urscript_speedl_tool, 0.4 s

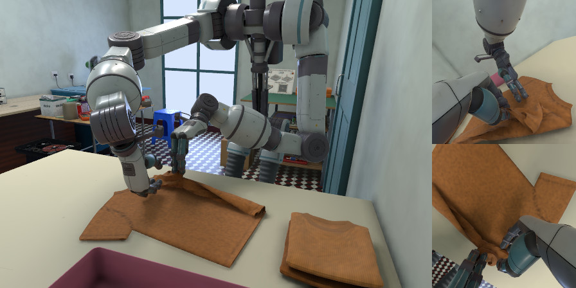R -168 358 790, 25 38 89, -11 93 -36, 27, tips 21 34 153, 30 82 155, 6 82 154. L -107 349 825, -11 91 -40, 24 41 88, 0, tips 21 -46 154, 30 -64 155, 6 -60 154. Base. Camera 1245, 1 31 95, 100 -3 0

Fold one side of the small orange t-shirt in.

speedl(in_tool([-0.021, 0.005, -0.072, -0.39, -0.08, -0.06]), a=5) # right
rq_move(184) # right
set_thumb([0.000, -0.005, 0.000]) # right
set_index([0.000, 0.005, 0.000]) # right
set_middle([0.000, 0.005, 0.000]) # right
speedl(in_tool([0.000, 0.000, 0.000, 0.00, 0.00, 0.00]), a=5) # left
rq_move(255) # left
set_thumb([0.000, 0.000, 0.000]) # left
set_index([0.000, 0.000, 0.000]) # left
set_middle([0.000, 0.000, 0.000]) # left
set_base([0.000, 0.000, 0.000])
